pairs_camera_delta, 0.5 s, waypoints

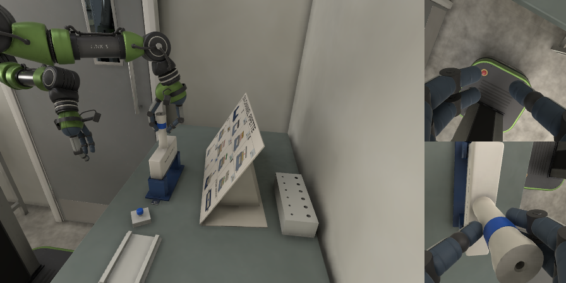R -155 -46 752, -30 85 43, -95 -23 -21, 22, tips 0 -20 146, 12 19 147, -12 19 147. L -412 37 785, 10 82 56, 23 53 -81, 26, tips 0 22 145, 12 -21 147, -12 -21 147. Base. Camera 533, 2 -88 -47

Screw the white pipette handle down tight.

R: position x=-2 y=+2 z=-4 rotation rx=-1.2 ry=+54.6 rz=+29.2 grip=-15 thumb thumb_x=+0 thumb_y=+11 thumb_z=-4 index index_x=+0 index_y=-7 index_z=-2 middle middle_x=+0 middle_y=-8 middle_z=-2 | L: position x=+0 y=+0 z=-1 rotation rx=+0.1 ry=+0.0 rz=+0.0 grip=-1 thumb thumb_x=+0 thumb_y=+0 thumb_z=+0 index index_x=+0 index_y=+0 index_z=+0 middle middle_x=+0 middle_y=-1 middle_z=+0 | base forward=+0 left=+0 turn_left=+0.0
